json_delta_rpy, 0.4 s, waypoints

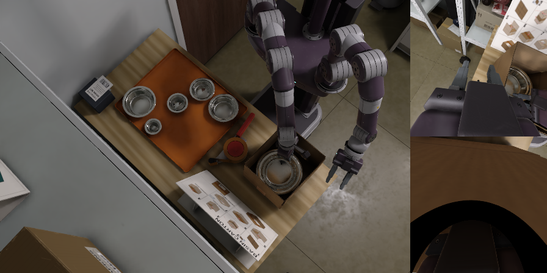R 367 261 947, 2 21 -98, -97 -24 -7, 16. L 369 468 1096, 74 19 -65, 26 -97 1, 45. Base. Camera 853 399 2649, -17 -26 -95, -69 72 -7

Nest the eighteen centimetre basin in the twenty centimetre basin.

{"right": {"position": {"x": -5.9, "y": -2.7, "z": -29.0}, "rotation": {"roll": -1.3, "pitch": 3.7, "yaw": -0.3}, "grip": 0.16}, "left": {"position": {"x": 0.2, "y": 0.2, "z": -0.2}}}
